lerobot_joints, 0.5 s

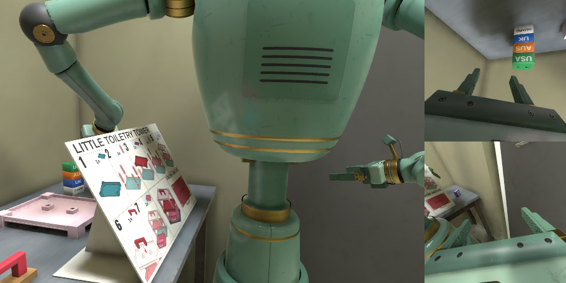R joints -53 21 8 99 -61 58 -151, 146 -257 141, 71 65 -28, 68 -73 3, 110. L joints -46 66 -2 106 2 -57 125, 262 586 156, 51 54 -68, -71 71 3, 66. Torso joints 506. Base. Camera -631 124 346, 99 3 -16, 4 -100 4
{"right_j1.pos": -53.1, "right_j2.pos": 21.2, "right_j3.pos": 8.3, "right_j4.pos": 98.6, "right_j5.pos": -61.1, "right_j6.pos": 57.8, "right_j7.pos": -151.1, "right_grip.pos": 100, "left_j1.pos": -45.8, "left_j2.pos": 66.2, "left_j3.pos": -2.4, "left_j4.pos": 106.1, "left_j5.pos": 2.1, "left_j6.pos": -57.3, "left_j7.pos": 125.1, "left_grip.pos": 60, "t1.pos": 505.5, "forward.pos": 0.0, "left.pos": 0.0, "turn_left.pos": 0.0}

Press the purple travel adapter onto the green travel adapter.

{"right_j1.pos": -53.0, "right_j2.pos": 21.2, "right_j3.pos": 8.3, "right_j4.pos": 98.4, "right_j5.pos": -61.1, "right_j6.pos": 57.8, "right_j7.pos": -151.1, "right_grip.pos": 100, "left_j1.pos": -36.5, "left_j2.pos": 70.7, "left_j3.pos": -14.5, "left_j4.pos": 96.9, "left_j5.pos": -12.9, "left_j6.pos": -34.7, "left_j7.pos": 115.7, "left_grip.pos": 60, "t1.pos": 506.3, "forward.pos": 0.1, "left.pos": 0.0, "turn_left.pos": 0.0}
